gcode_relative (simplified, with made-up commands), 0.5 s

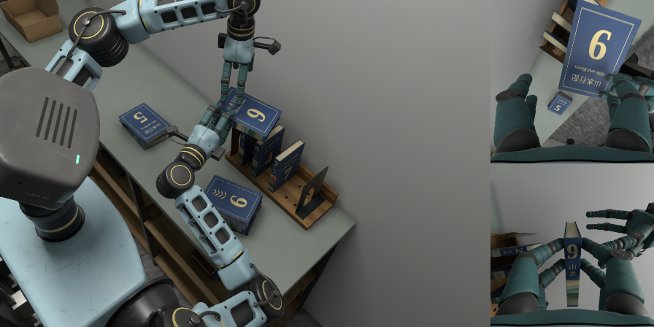R 490 120 1089, 94 35 0, 4 -11 99, 16, tips 18 -16 130, 19 17 130, -19 16 130, -19 -16 130. L 557 148 1145, 1 0 -100, -82 -57 -1, 112, tips 19 66 131, 19 -65 131, -19 -65 131, -19 65 131. Base. Camera 34 -370 1748, 47 41 -78, 72 -69 7

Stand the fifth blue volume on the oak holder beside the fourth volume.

T1 G91 G1 X27.2 Y-88.1 Z10.4 A39.1 B9.1 C-5.0 S1.3
T2 G91 G1 X-52.2 Y145.5 Z-29.9 A0.2 B0.1 C43.9 S111.4
T2 M100 (middle) 0.0 -1.4 0.1
